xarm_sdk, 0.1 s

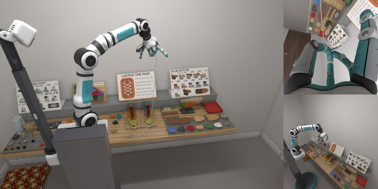R 421 -480 756, 33 -37 -87, 80 -37 47, 0, tips 0 -10 134, 101 -33 139, 7 8 133, -3 2 135, -100 -33 139. Base. Camera -833 -279 1203, 85 -6 -53, -10 -99 -5
arm.set_servo_cartesian([420.9, -480.1, 756.3, 151.8, 9.8, 59.7])
arm.set_gripper_position(2)
arm.move_thumb(0.0, -9.7, 134.4)
arm.move_index(100.8, -32.6, 138.5)
arm.move_middle(7.2, 8.0, 133.3)
arm.move_ring(-3.4, 2.0, 134.7)
arm.move_little(-100.4, -32.8, 138.7)
base.move(0.0, 0.0, 0.0)

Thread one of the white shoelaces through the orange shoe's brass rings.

arm.set_servo_cartesian([421.2, -483.4, 753.2, 152.0, 10.5, 59.7])
arm.set_gripper_position(0)
arm.move_thumb(0.0, -6.1, 131.1)
arm.move_index(100.6, -32.6, 138.6)
arm.move_middle(4.1, 5.8, 131.0)
arm.move_ring(-0.5, 0.7, 133.3)
arm.move_little(-100.8, -33.1, 138.3)
base.move(-0.1, -0.2, 0.0)
